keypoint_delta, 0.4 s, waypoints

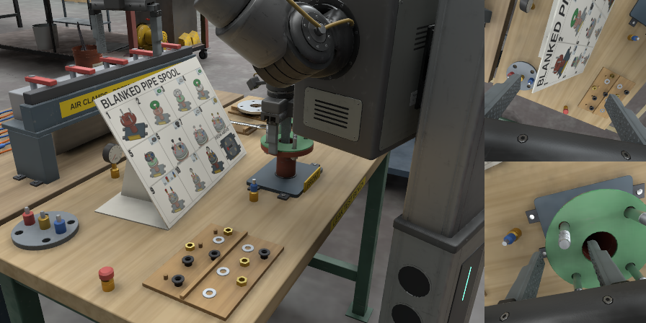R 88 431 1018, 0 100 0, 49 0 87, 57. L -222 185 915, 1 100 0, 96 -1 -28, 110. Base. Camera 541, 0 42 91, 100 0 0

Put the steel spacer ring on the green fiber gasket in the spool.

R500467501500499500500500500 L500500500
